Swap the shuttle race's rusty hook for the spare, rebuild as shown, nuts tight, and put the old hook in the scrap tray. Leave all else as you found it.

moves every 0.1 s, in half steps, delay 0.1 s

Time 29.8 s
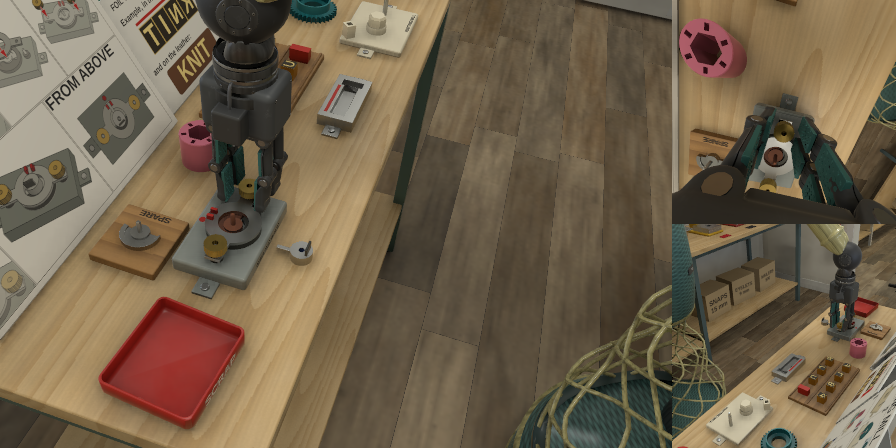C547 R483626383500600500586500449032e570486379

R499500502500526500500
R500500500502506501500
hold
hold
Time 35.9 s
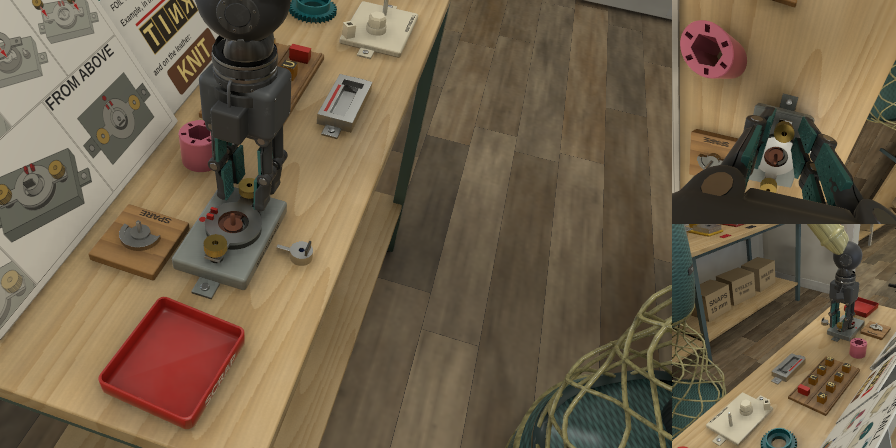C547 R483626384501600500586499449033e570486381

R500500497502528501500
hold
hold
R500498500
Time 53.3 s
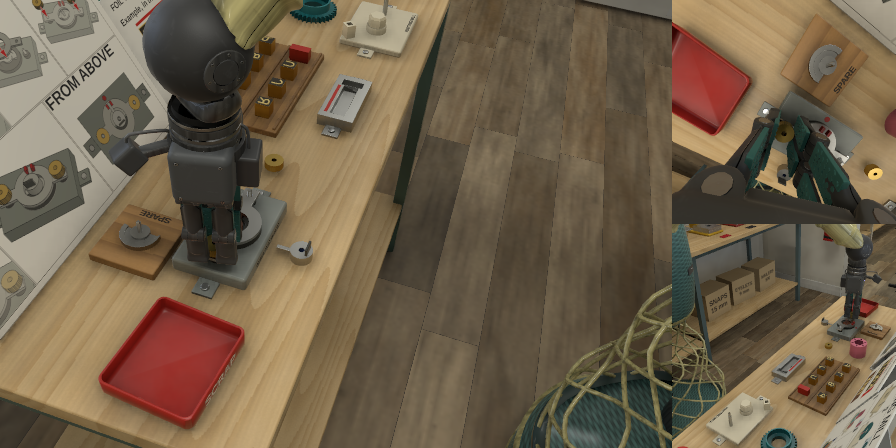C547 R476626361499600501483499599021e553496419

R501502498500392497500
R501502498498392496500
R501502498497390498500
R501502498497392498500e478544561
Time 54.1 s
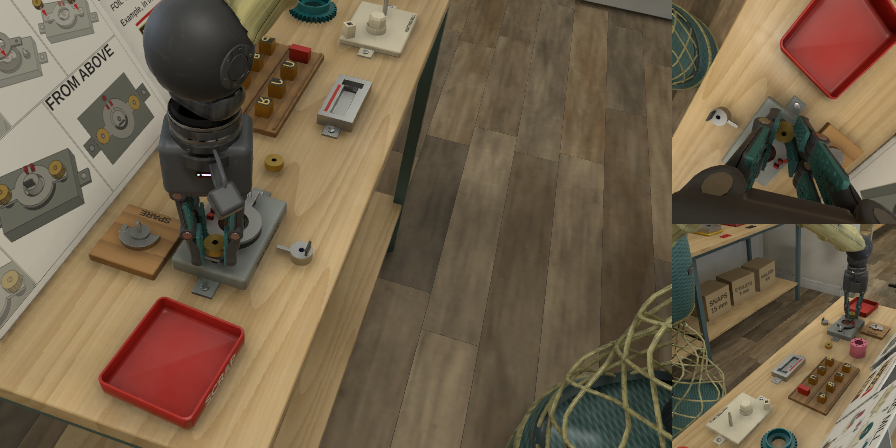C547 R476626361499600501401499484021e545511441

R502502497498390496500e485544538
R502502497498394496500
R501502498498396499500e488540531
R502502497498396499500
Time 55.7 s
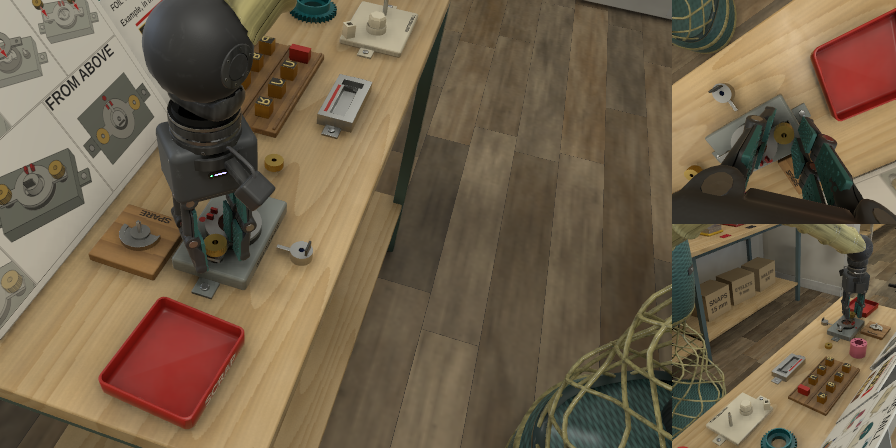C547 R476626361500600500406500465033e544513443

R500498500500608500500e516462457
R501498498502606501500
R500498500502606501500e518464449
R500498500500608500500
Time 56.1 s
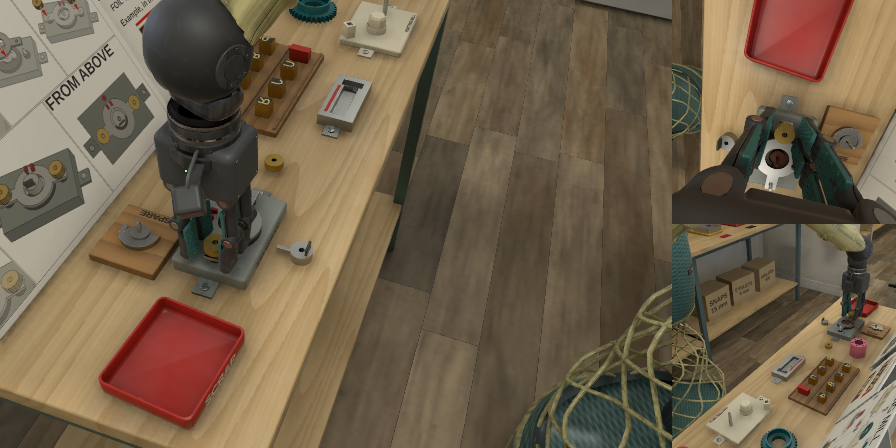C547 R476626361500600500416500554033e548503431

R500498500500608500500
R501500498501608498500e520470438
R501498498503608500500
R500500500502606501500
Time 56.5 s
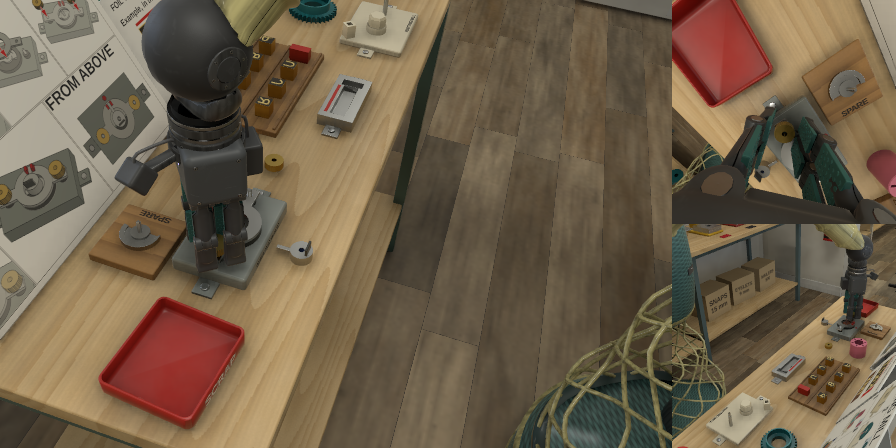C547 R476626361501600500484500599033e553496417

R500498500502606501500e523478438
R502498501500606500500
R500500500500608500500
R500500500502608501500
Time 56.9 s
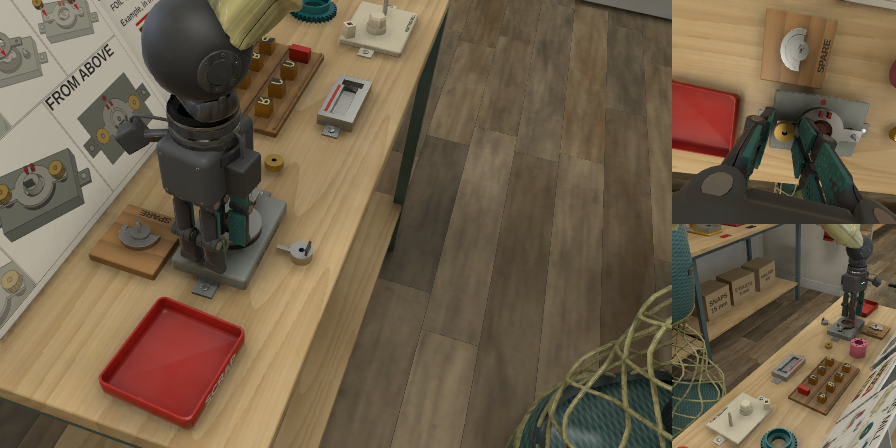C547 R476626361500600500562500579033e558491402

R501498498502606501500
R501498498500606500500e523496430
R500498500500608500500
R499500502502608501500
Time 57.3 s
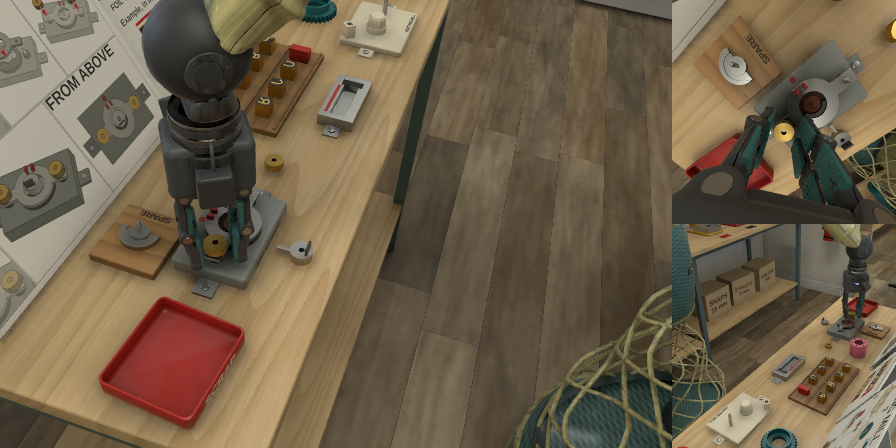C547 R476626361500600500598500518033e562490390

R501500498502606501467e525508429
R501500498500574500500
R500500503500534500500
R501500498
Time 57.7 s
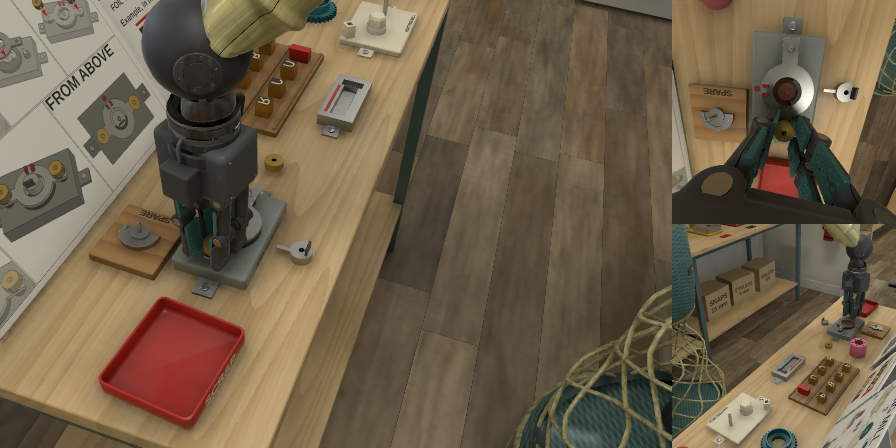C547 R476626361500600500585500448021e567492376

R501500498
hold
hold
R501500498500452500500
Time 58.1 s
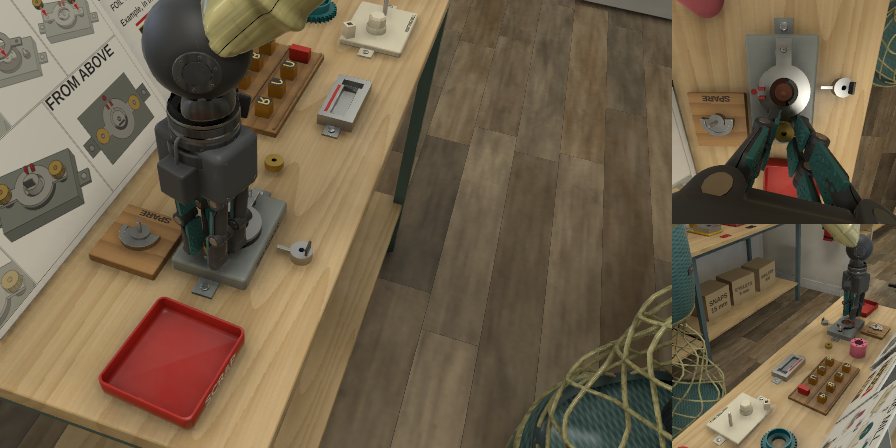C547 R476626361500600500583500444021e567492375

R501500498500406500500
R501500498498392499500
R501500498498390499500e473496582
R501500498498390499500
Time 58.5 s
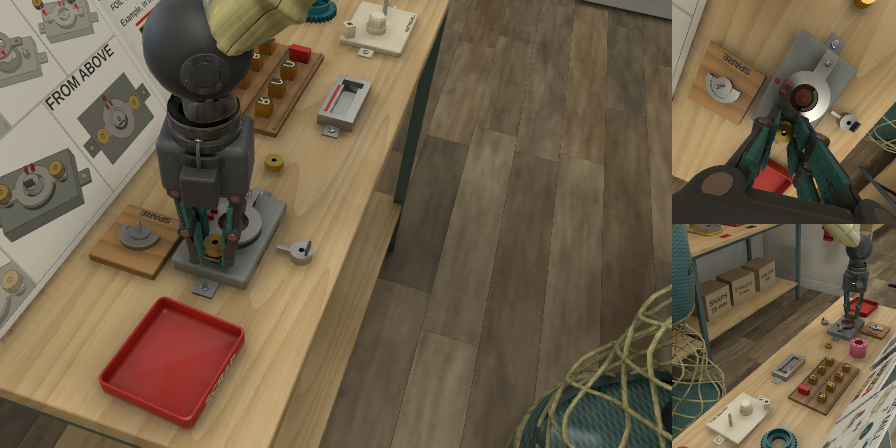C547 R476626361499600501598500517021e563490389

R501500498500392497500
R501500498500390497500e469512584
R501502498498390496500
R501502498498390496500
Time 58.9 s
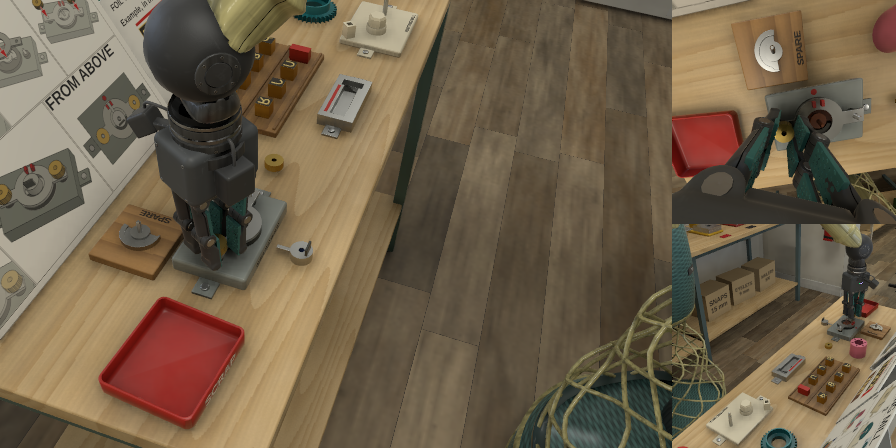C547 R476626361500600501553499585021e557492405

R501502498497392498500
R501502498498390499500e472528579
R501502498498390499500
R501502498497390498500
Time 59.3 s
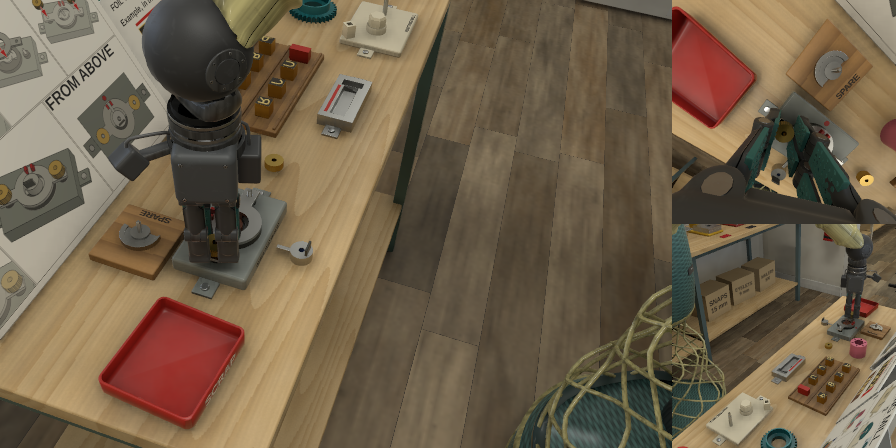C547 R476626361499600501483499599021e553495417

R501502498500392497500
R501502498498390499500e475542566
R502502497497392498500
R501502498497392498500
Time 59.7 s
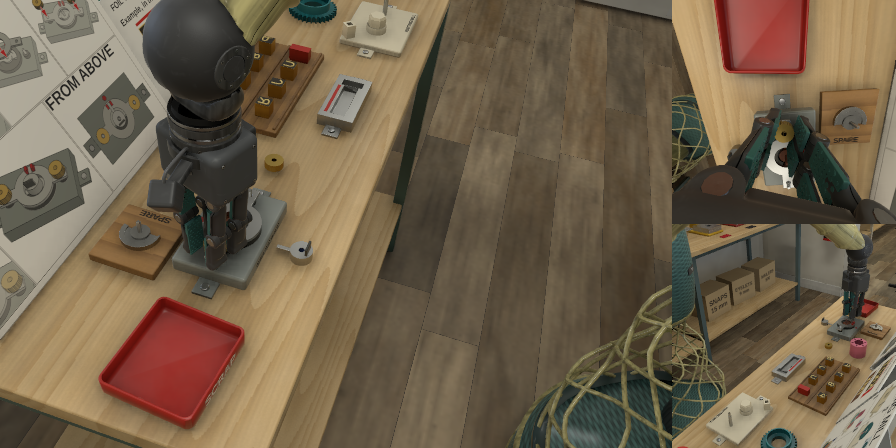C547 R476626361499600501416499554021e549502431

R501502498498390499500e480546555
R502502497498390499500
R502502497500390497500
R502502497500392497500e483544540
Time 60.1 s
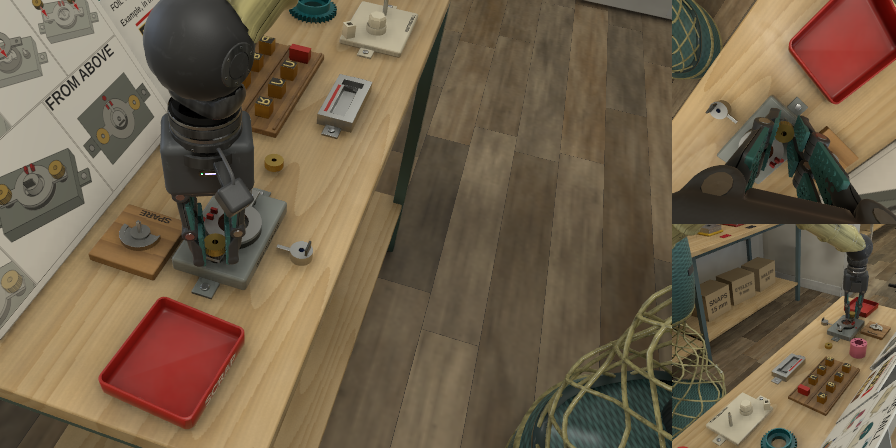C547 R476626361499600501407500464021e544513443

R502502497500392497500
R501502498498392496500
R502502497498394496500e488542531
R502502497498394499500
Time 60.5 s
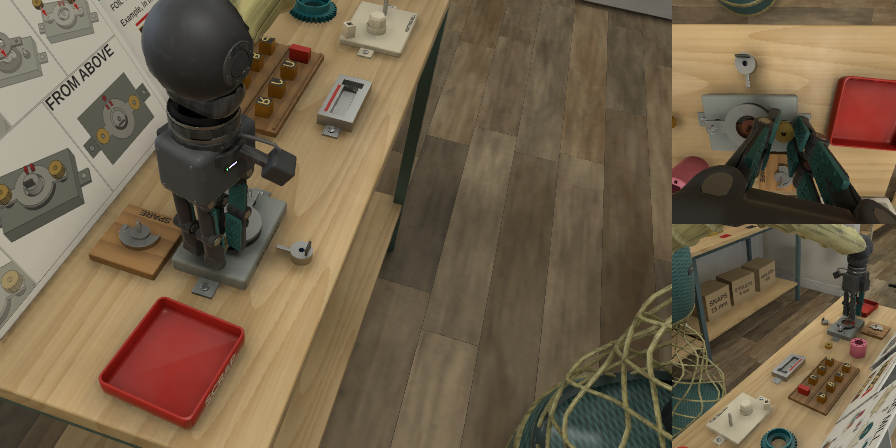C547 R476626361500600501454500411021e542519449

R502502497498400499512
R502502497498434499500e493526517
R502502497498480499500
R502502497498534499500
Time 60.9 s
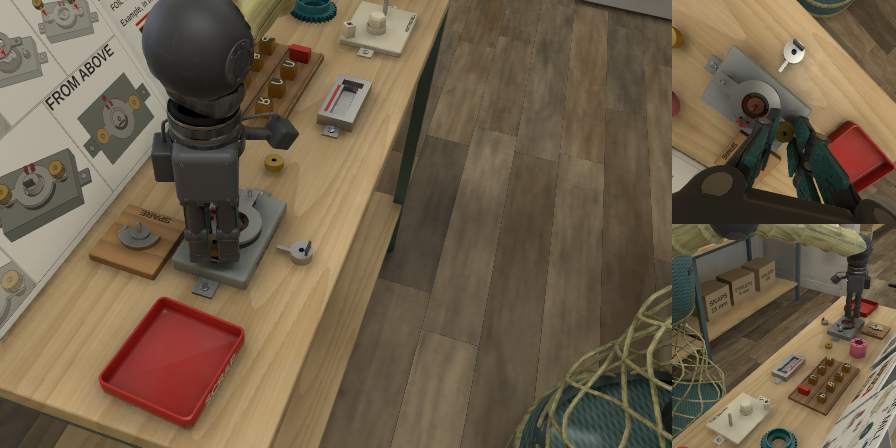C547 R476626361500600500511501401021e540525453

R502502497498578499500
R501502498500600500500e507474480
R500498500500606500500
R500498500500608500500
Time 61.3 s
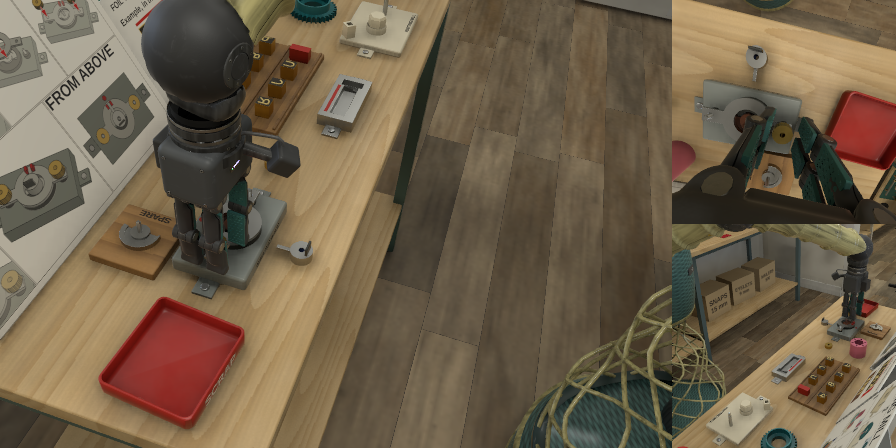C547 R476626361500600500453500412033e541522450

R500498500500608500500e511464471
R501498498502608501500
R502500501500608500500e512464467
R500498500500608500500
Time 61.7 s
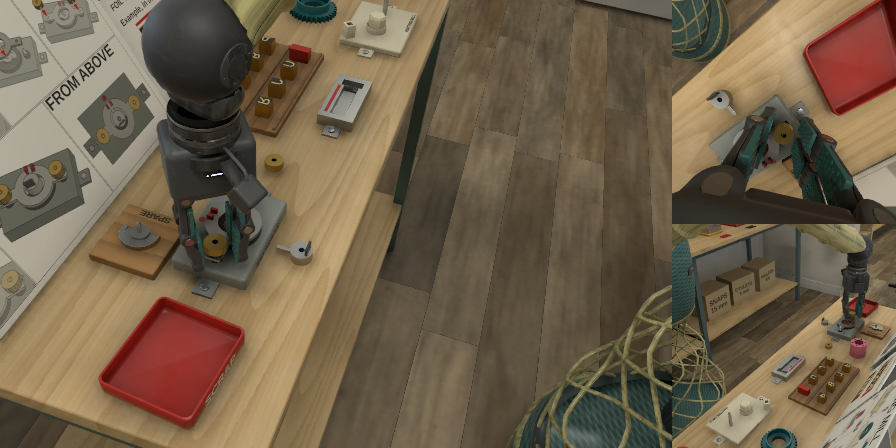C547 R476626361500600500403500475033e544513444

R500498500500608500500e515464459
R501498498502606501500
R501498498503606500500e518464451
R501498498500608500500
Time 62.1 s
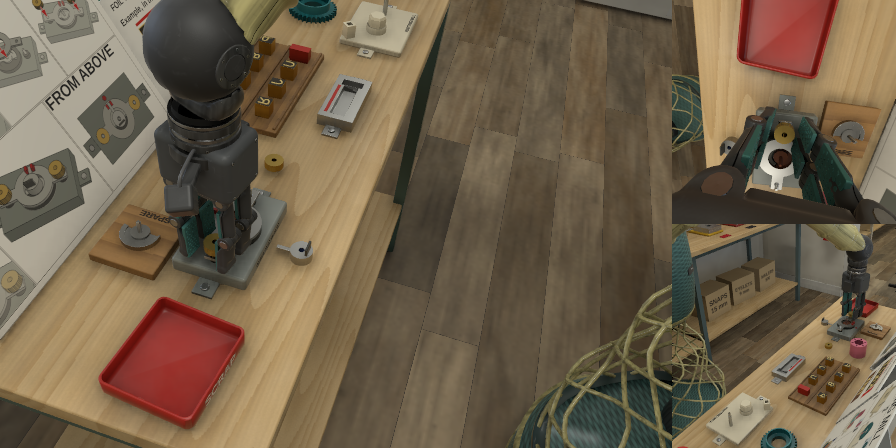C547 R476626361500600500422500563033e548503432

R500500500500608500500
R502498501500608500500
R500498500502606501500e522470439
R500498500503608500500
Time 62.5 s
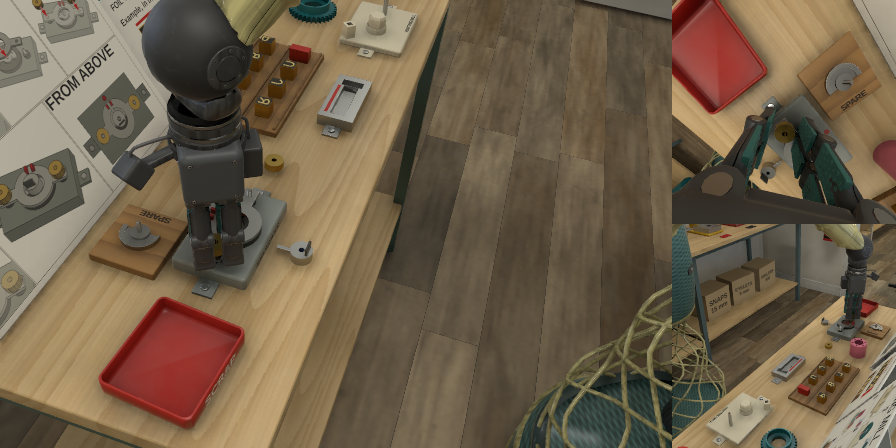C547 R476626361500600499483501599033e552497422

R500500500500608500500
R501498498500606500500
R501498498502606501500e523484430
R500498500502608501500
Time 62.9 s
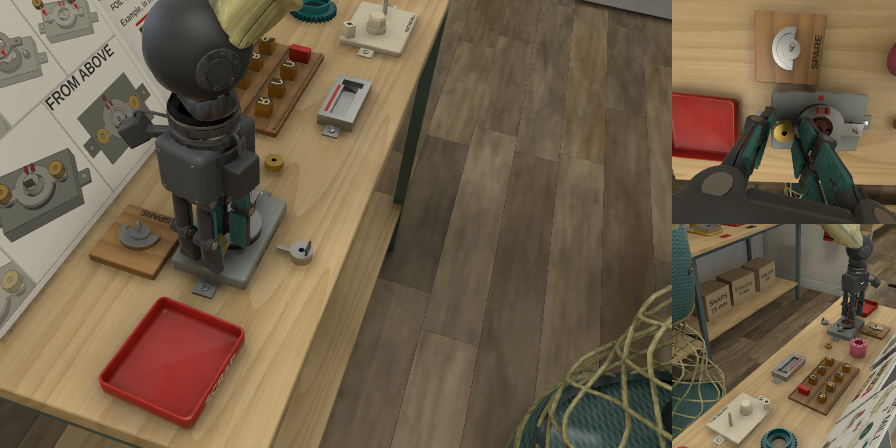C547 R476626361500600500569500572033e558491403

R500500500500608500500
R500500500500606500500
R500500500502606501500e524500426
R501500498502606501500
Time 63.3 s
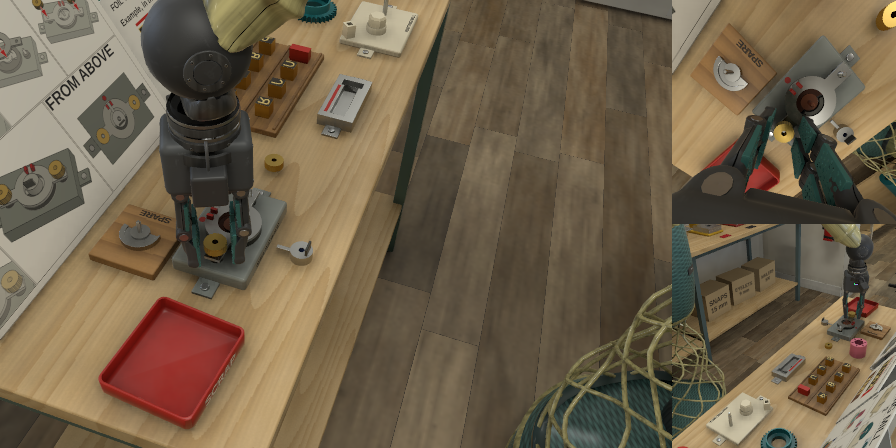C547 R476626361500600500600500497033e563490387

R501500498500606500467
R500498500500576500500
R500498500500534500500
R501500498500510500500
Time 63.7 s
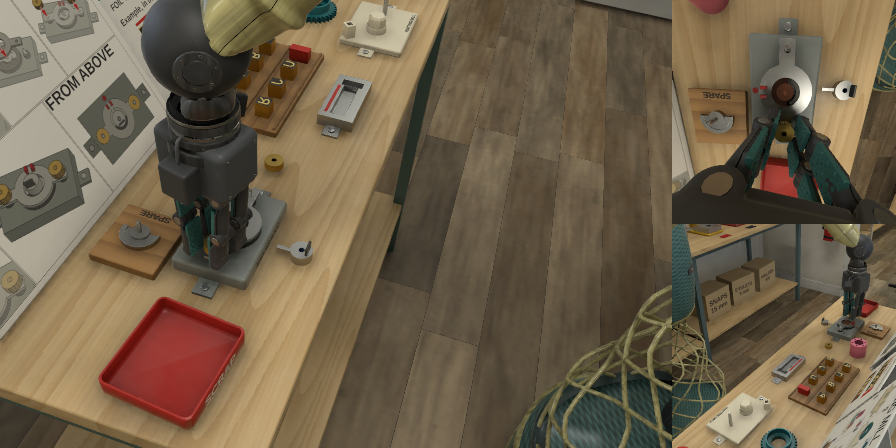C547 R476626361500600500583500445021e567491376

hold
hold
R501500498500452500500
R501500498500406500500e478490568
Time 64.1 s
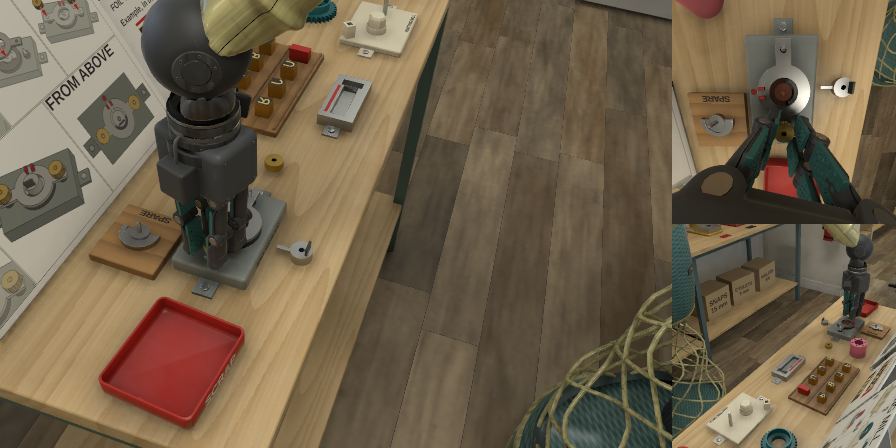C547 R476626361500600500585500448021e567491375

R501500498498392499500
R501500498498390499500
R501500498498388499500e470502585
R501500498498390499500
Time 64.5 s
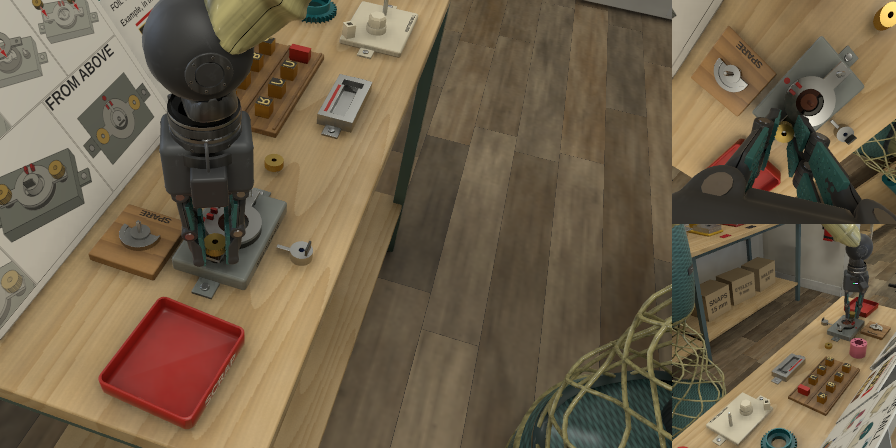C547 R476626361499600501596500527021e563490389

R501500498498390496500
R501500498498390496500e469520584
R501500498498390499500
R501500498498390499500
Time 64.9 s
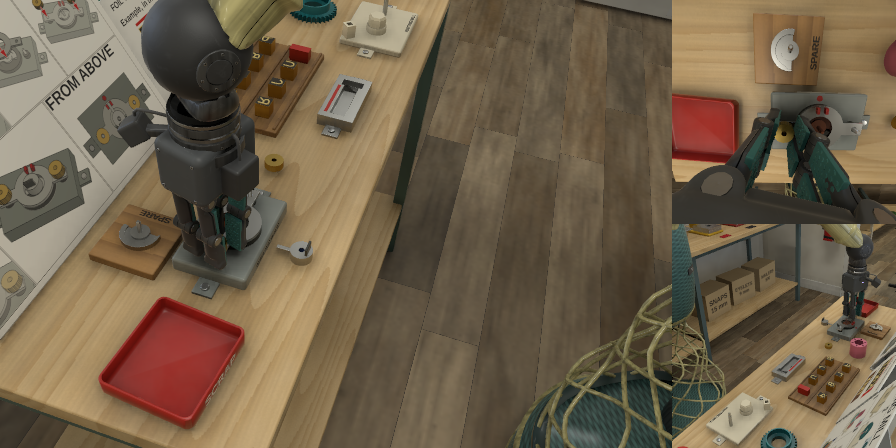C547 R476626361500600501544499590021e557492406

R501500498498392499500e471530578
R501500498498390499500
R501500498498390499500
R501502498500390497500
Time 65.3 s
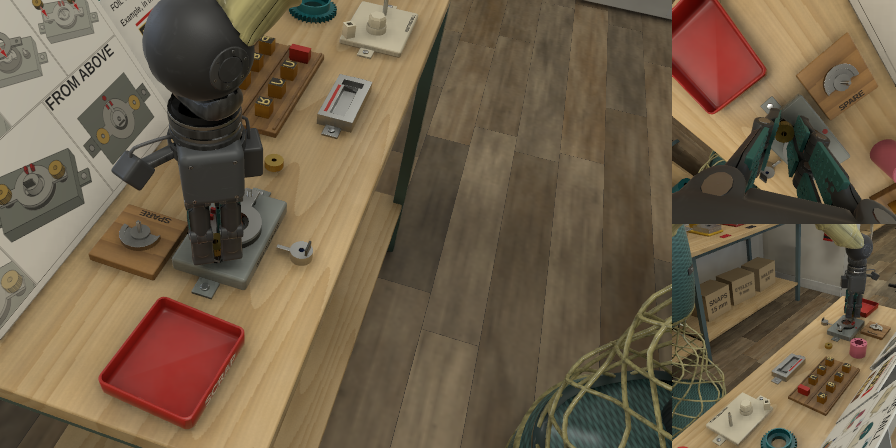C547 R476626361499600501463499593021e552497422

R502502497500392497500e475544566
R501502498497392498500
R501502498497392498500
R501502498498390499500
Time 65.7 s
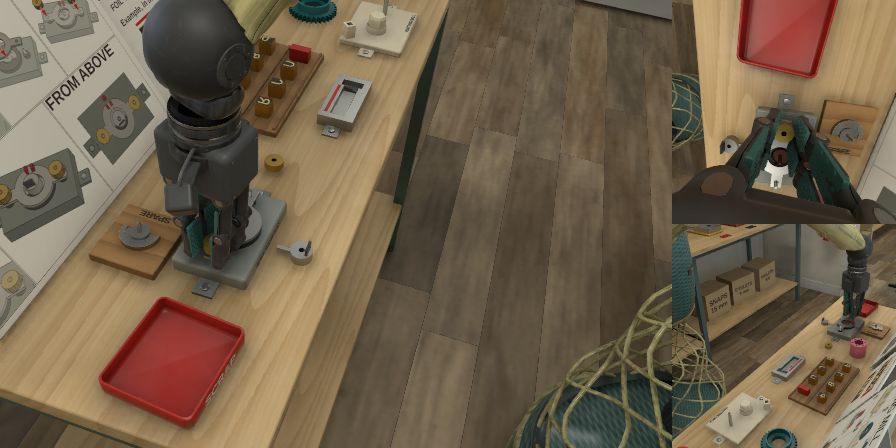C547 R476626361499600500403499525021e546507437

R502502497500390497500e481546546
R502502497500392497500
R502502497498392499500
R502502497498392499500e486542537
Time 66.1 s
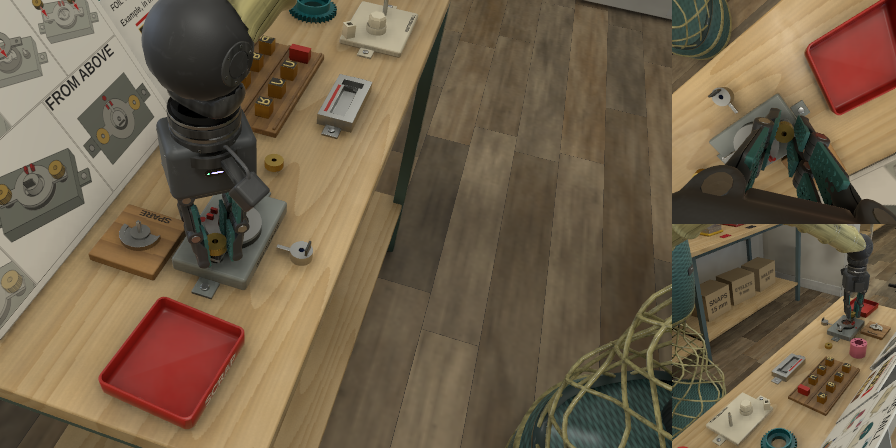C547 R476626361499600501416500445021e543515446

R502502497500394497500
R501502498500396497500
R502502497500396497500e488540526
R502502497498400499512
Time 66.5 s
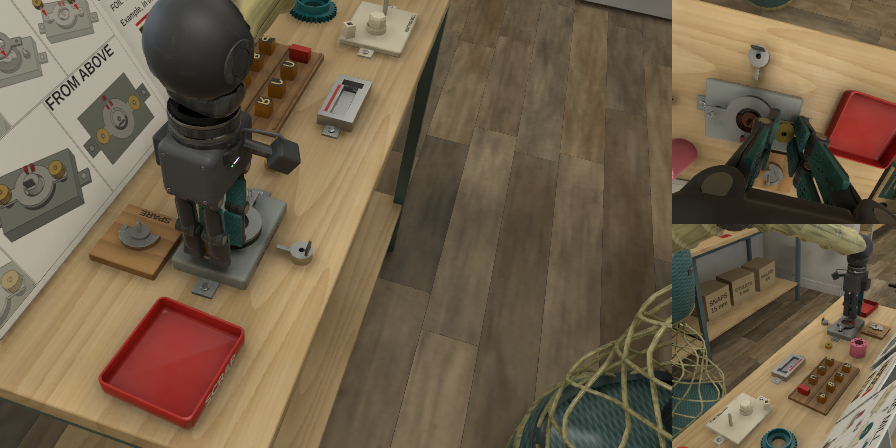C547 R476626361499600501472500404021e541521451

R502502497498434499500
R501502498500480497500
R501498498501534498500
R501498498500578500500e505480486
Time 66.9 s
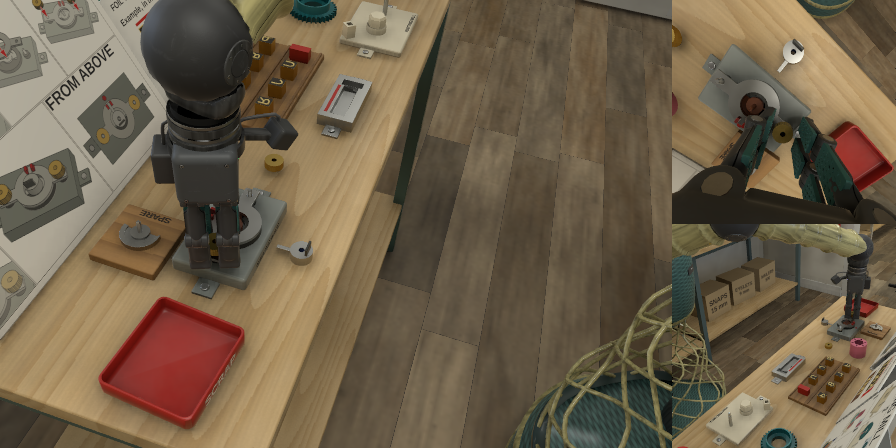C547 R476626361500600500507500400033e540526454

R501498498500600500500
R502500501500606500500e509468477
R500498500502608501500
R501498498502608501500e511466471
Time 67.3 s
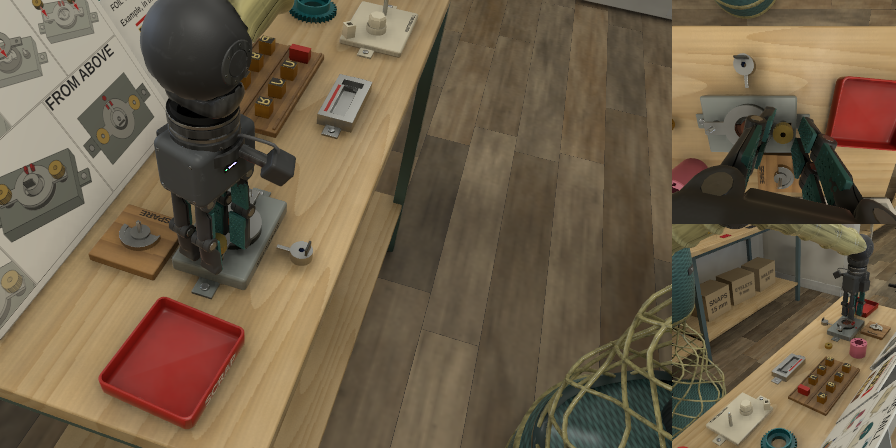C547 R476626361500600500436500423033e542520450

R500498500500608500500
R502500501500608500500
R500498500502608501500e513462462
R501498498502606501500
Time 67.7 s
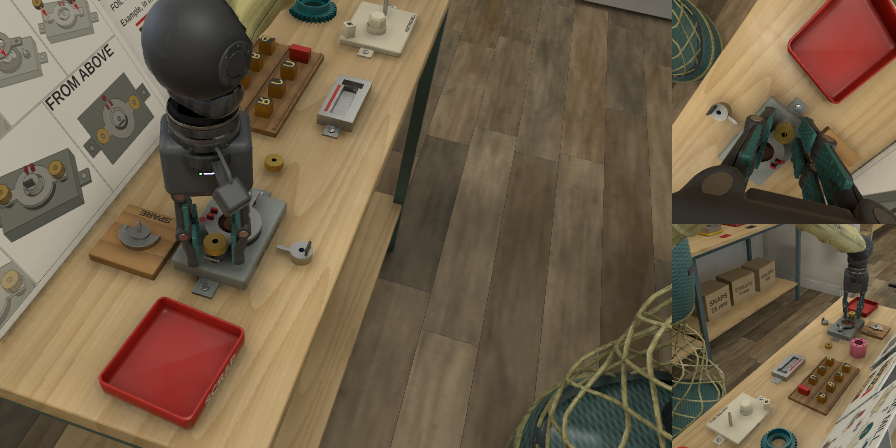C547 R476626361500600500400500496033e544512443

R500500500500606500500
R500500500500608500500
R500498500500608500500e518466449
R501496498502608501500
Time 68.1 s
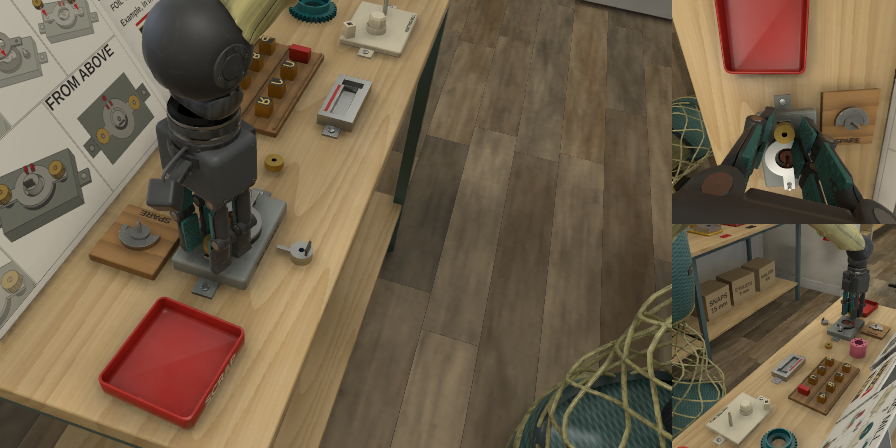C547 R476626361500600500429500570033e548504433

R500498500503608500500e521468441
R501498498500608500500
R500500500500608500500
R502498501500608500500
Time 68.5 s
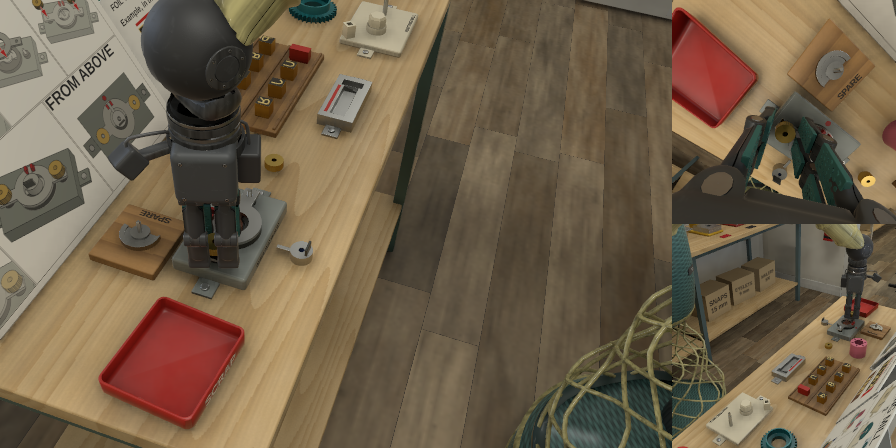C547 R476626361500600500504500600033e552496420

R501498498502606501500e524478433
R501500498503608500500
R500500500500608500500
R500498500500608500500
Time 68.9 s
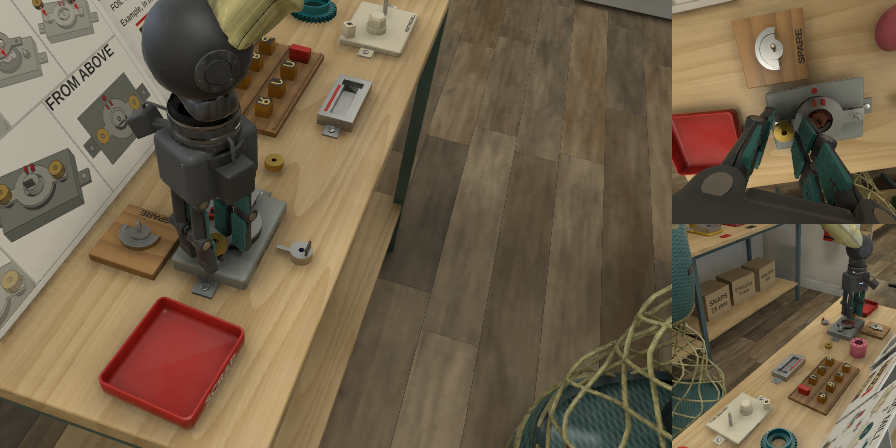C547 R476626361500600500577500564033e558492404

R500498500502606501500e525494429
R500500500502606501500
R500500500500606500500
R500498500500604500467
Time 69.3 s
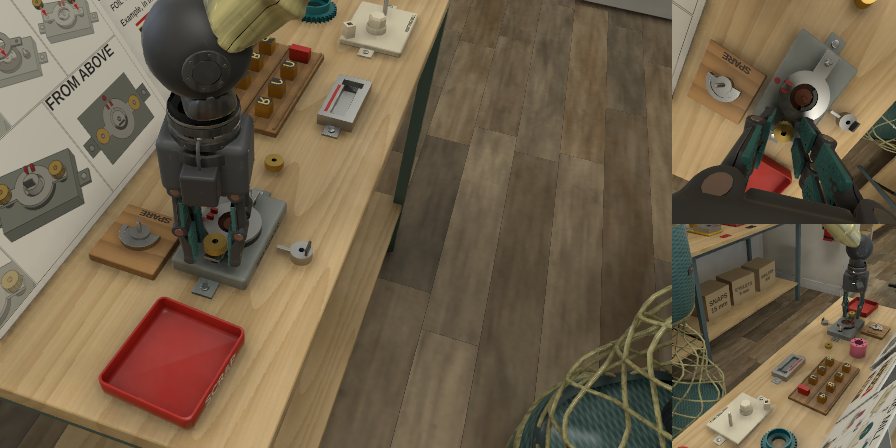C547 R476626361500600500599500487033e563490388

R501498498502574501500
R501500498502534501500
R501502498500510500500
hold
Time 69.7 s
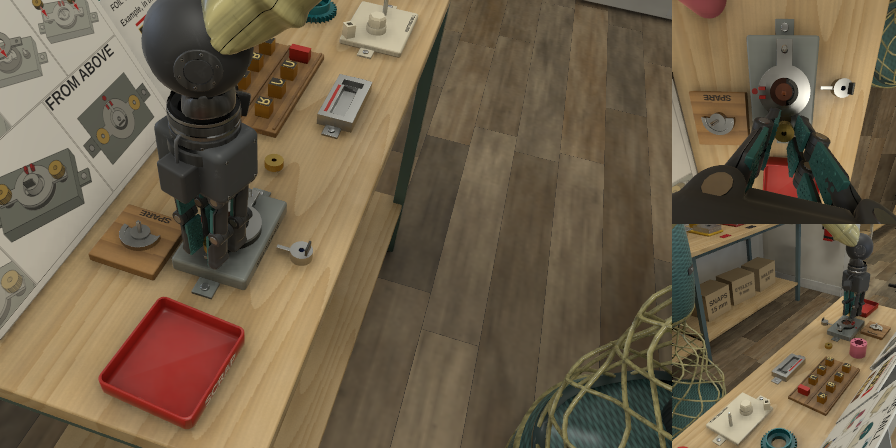C547 R476626361500600500583500444021e567491376

hold
R501502498500452500500e486494539
R501502498500406500500
R501502498498390499500
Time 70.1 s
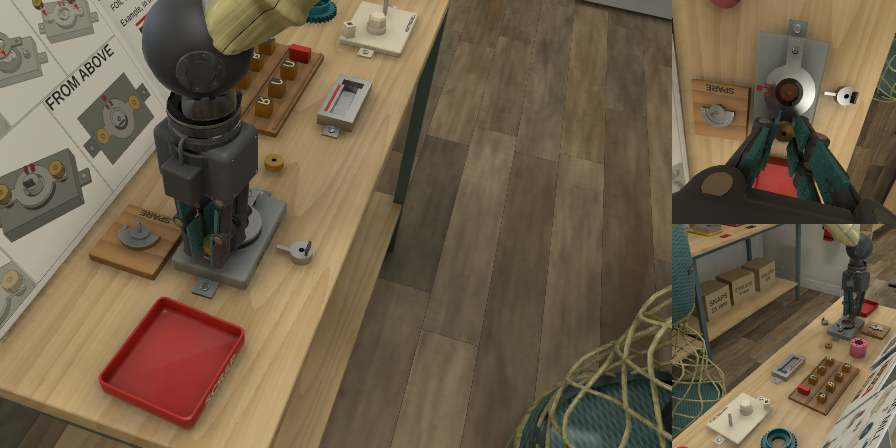C547 R476626361500600501594501465021e566491379

R501502498498388499500
R501502498500390497500e470504585
R501502498500390497500
R501502498497388498500
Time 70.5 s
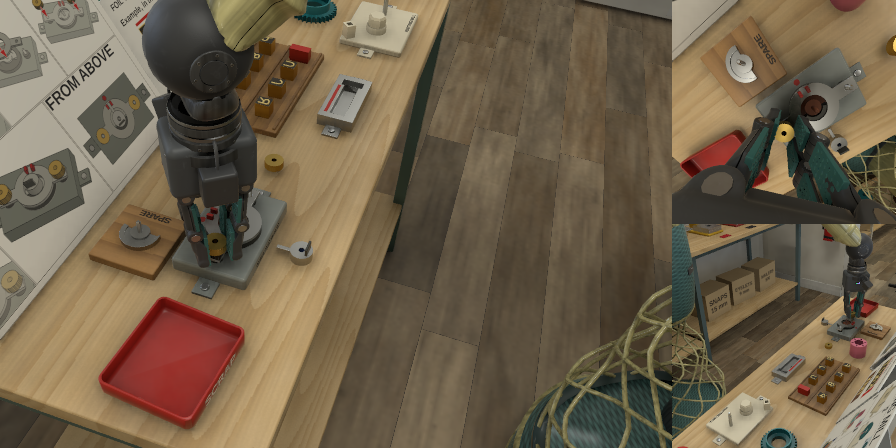C547 R476626361499600501589500546021e561490395

R501502498498390496500
R501502498500390497500e471524580
R501502498498390499500
R501502498498388499500
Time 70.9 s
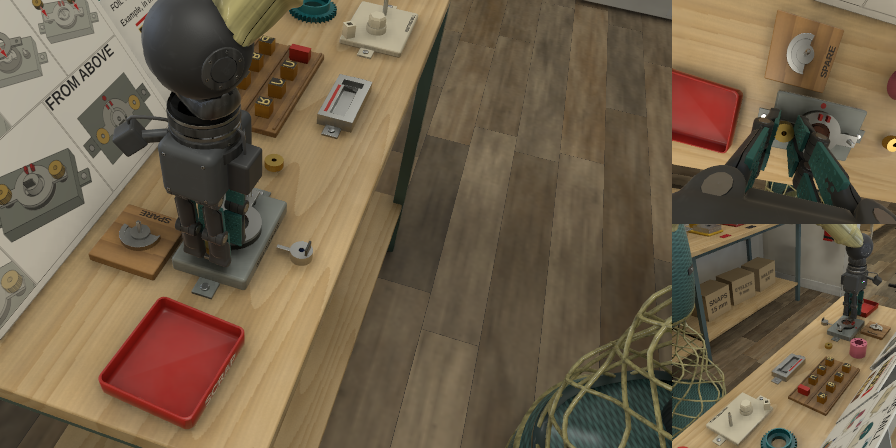C547 R476625361499600501516499599021e554494415

R501502498500388497500
R501502498500390497500e473540572
R501502498498390499500
R501502498497390498500
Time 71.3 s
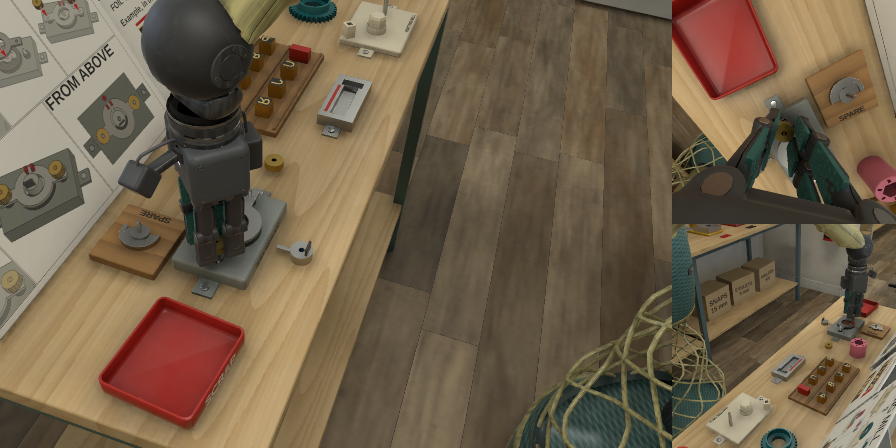C547 R476625361499600501437499578021e549501429

R501502498500388497500
R502502497498388499500e478546558
R502502497497390498500
R501502498497388498500
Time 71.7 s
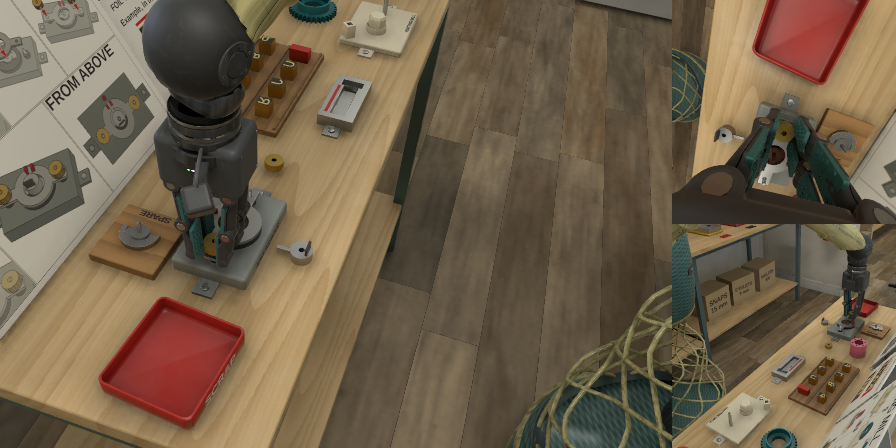C547 R476625361499600501401499516021e546508438

R501502498498388499500e483546544
R502504497498388499500
R502504497500390497500
R502504497500392497500e486542529
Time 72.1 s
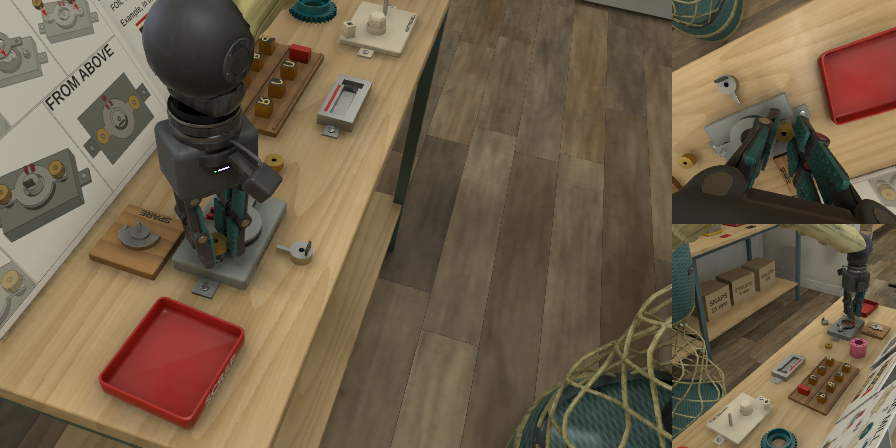C547 R476625361499600501429500429021e542518448

R502504497500394497500
R501504498498394499500e490540527
R502504497498398499512
R502504497500430497500
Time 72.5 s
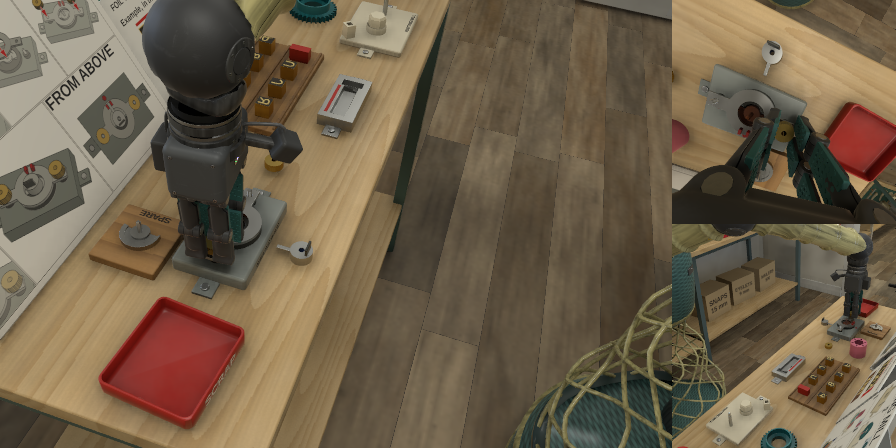C547 R476625361499600501491500400021e541524452

R502504497500478497500
R500498500498532499500e500496500
R500496500499578502500
R500498500502600501500e507472483
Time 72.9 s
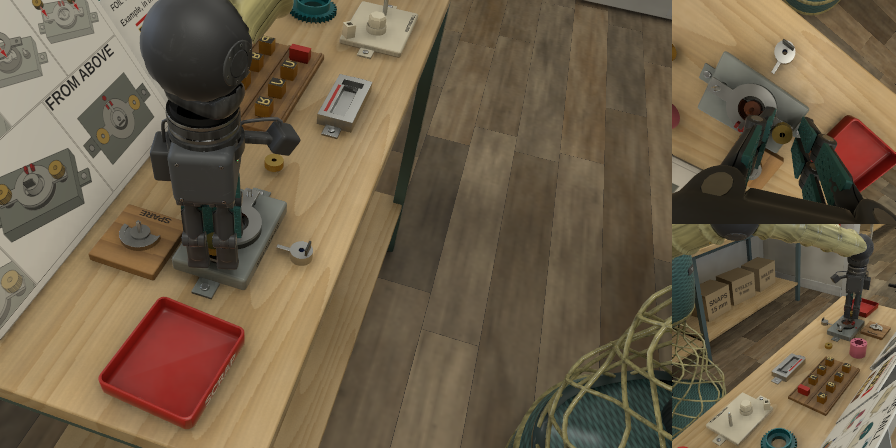C547 R476626361500600500491500400033e540526453

R501500498500606500500
R500498500500608500500
R500498500502608501500e511466471
R500498500502608501500
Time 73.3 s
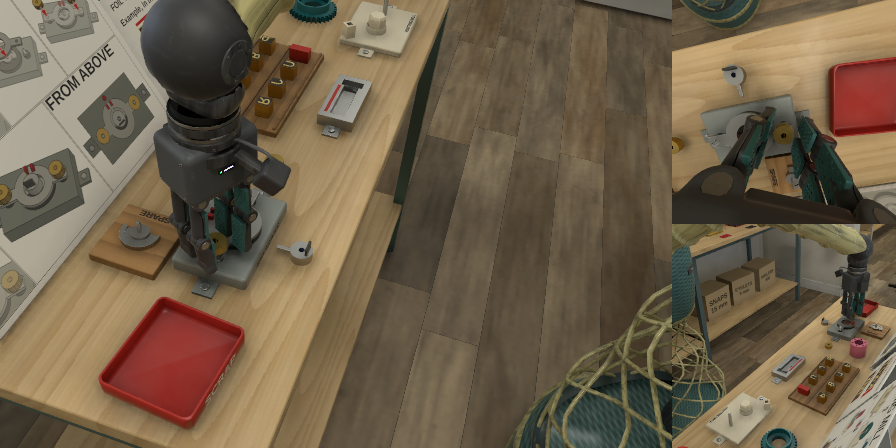C547 R476626361500600500416500446033e543517447

R500500500500608500500
R500496500500608500500e514462463
R501498498502608501500
R500498500502608501500e516462457
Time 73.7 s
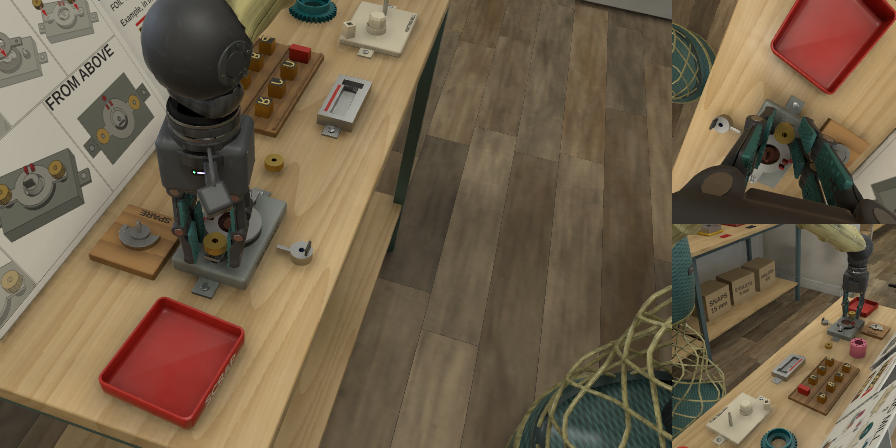C547 R476626361500600500404500526033e546508438

R501498498500606500500
R500500500500608500500
R500500500502608501500e518466444
R501498498502608501500
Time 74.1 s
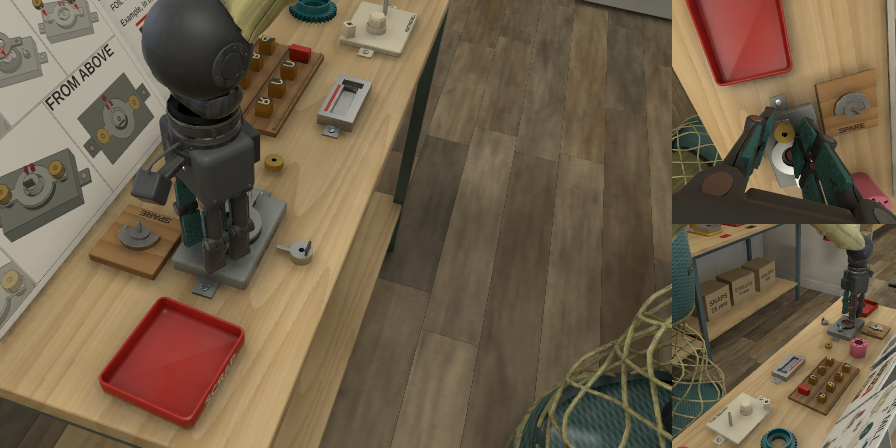C547 R476626361500600500454500589033e550500428

R500498500500606500500
R500498500500606500500
R500500500500608500500e523474435
R501498498500608500500
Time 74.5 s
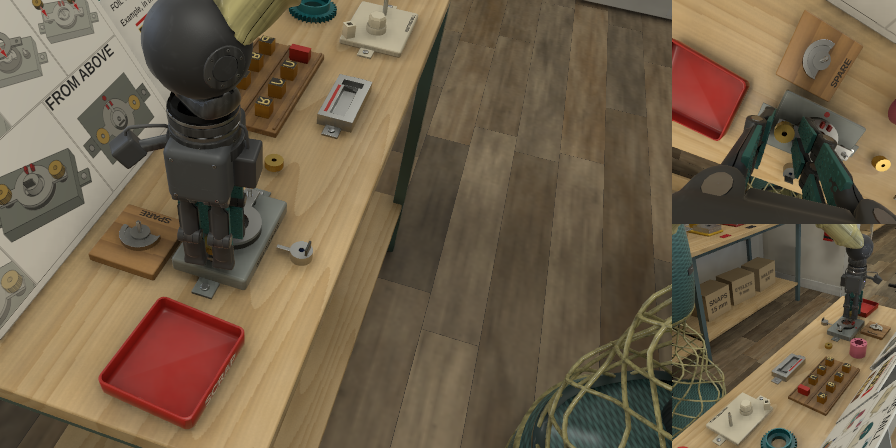C547 R476626361500600500525500597033e554495417

R502498501501606498500
R500500500503606500500e525486429
R501498498502608501500
R500498500502608501500
